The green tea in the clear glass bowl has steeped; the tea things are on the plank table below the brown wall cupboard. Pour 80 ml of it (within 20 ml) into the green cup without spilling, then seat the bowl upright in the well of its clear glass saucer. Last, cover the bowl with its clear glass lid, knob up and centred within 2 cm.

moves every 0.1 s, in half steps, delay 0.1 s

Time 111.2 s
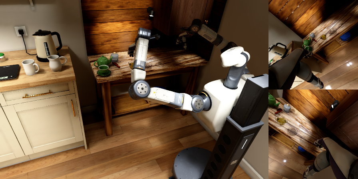C535 R598639604500600500464500593096t515488623i521606624m504606625r487607622l472604602e680629568 L507632526500600500536500407096t515512623i521394624m504394625r487393622l472396602e508638442

hold
E492500
E471499
E442498
E409497
E381497
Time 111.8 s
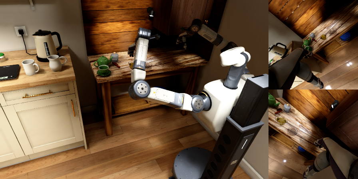C535 R598639604500600500464500593096t515488623i521606624m504606625r487607622l472604602e680629568 L507632526500600500536500407096t515512623i521394624m504394625r487393622l472396602e508638442

E360496
E348496
E347496
E356496
E376497
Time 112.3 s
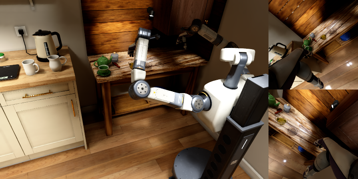C535 R598639604500600500464500593096t515488623i521606624m504606625r487607622l472604602e680629568 L507632526500600500536500407096t515512623i521394624m504394625r487393622l472396602e508638442

E403498
E437498
hold
hold
hold
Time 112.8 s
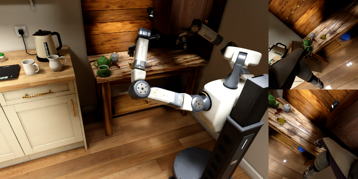C535 R598639604500600500464500593096t515488623i521606624m504606625r487607622l472604602e680629568 L507632526500600500536500407096t515512623i521394624m504394625r487393622l472396602e508638442

hold
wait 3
B500502503
B500509510
B500518520
B500527530
